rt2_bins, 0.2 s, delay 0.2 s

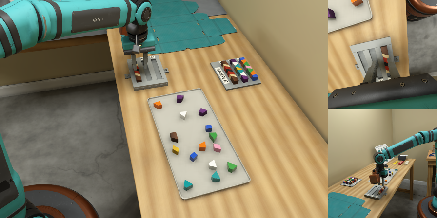R 663 177 70, 0 1 -100, -92 39 0, 29. Camera 215 -580 758, 41 55 -73, 80 -60 0

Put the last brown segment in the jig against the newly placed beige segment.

0 119 88 128 128 128 128 188
